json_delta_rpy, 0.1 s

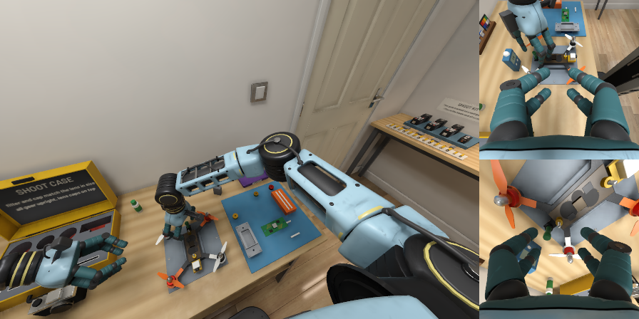R 467 38 891, 6 7 -100, -75 66 0, 61, tips 19 -38 131, 19 39 131, -19 39 131, -19 -39 131. L 393 193 991, -1 -79 -61, -100 2 0, 26, tips 19 21 131, 19 -21 131, -19 -21 131, -19 21 131. Base. Camera 130 -33 1461, 67 -32 -67, -42 -91 0

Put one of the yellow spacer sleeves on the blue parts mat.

{"right": {"position": {"x": -0.7, "y": 0.4, "z": -3.7}, "rotation": {"roll": -0.1, "pitch": 0.1, "yaw": 0.5}, "grip": 0.34, "thumb": {"thumb_x": 0.0, "thumb_y": 0.9, "thumb_z": 0.0}}}
